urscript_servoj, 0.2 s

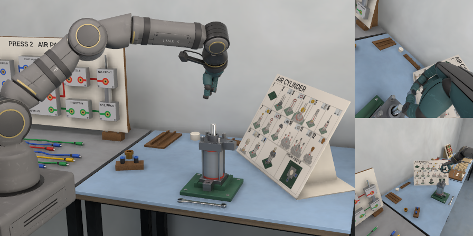R joints 37 46 -27 56 58 76 -68, 489 -344 1068, -2 18 -98, 100 9 0, 1, tips 15 28 90, 16 46 92, 6 37 53. Torso joints 581. Base. Camera -850 -769 1414, 90 35 -27, 35 -94 -2
servoj([0.6380, 0.8032, -0.4775, 0.9741, 1.0076, 1.3262, -1.1914])
rq_move(251)
set_thumb([0.015, 0.028, 0.090])
set_index([0.016, 0.046, 0.092])
set_middle([0.006, 0.037, 0.053])
set_torso([0.581])
set_base([0.000, 0.000, 0.0000])

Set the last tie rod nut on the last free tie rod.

servoj([0.7396, 0.9466, -0.4485, 0.8687, 1.0418, 1.3188, -1.2533])
rq_move(255)
set_thumb([0.016, 0.036, 0.087])
set_index([0.017, 0.038, 0.087])
set_base([0.000, 0.000, -0.0001])
